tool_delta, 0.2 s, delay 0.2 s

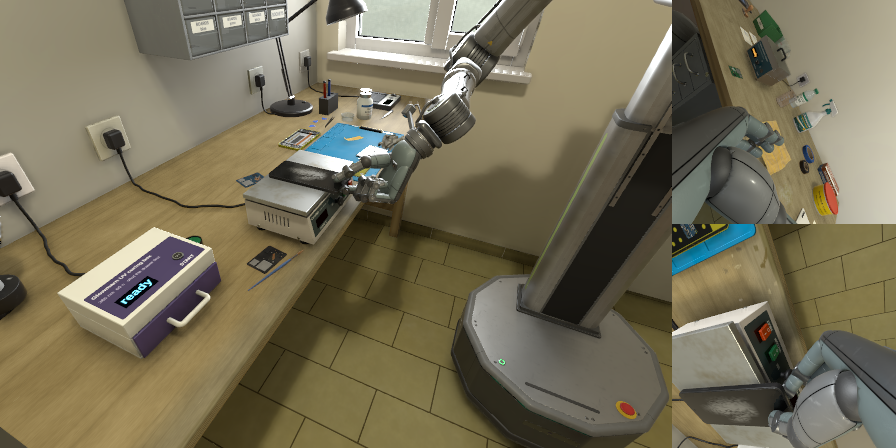R 18 358 613, -97 10 -21, 10 100 2, 0, tips 18 42 147, 19 66 150, 8 53 75, -12 51 66, -26 50 61. L 779 232 -50, -86 3 -50, -49 -27 83, 114, tips 18 13 147, 25 -124 148, 5 -124 149, -15 -125 145, -33 -123 122. Camera 456, 1 60 80, 100 -2 0

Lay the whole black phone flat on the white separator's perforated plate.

R500500500500500500509t500494500i499508499m500498506r500498506l501498504 L500500500500500500500
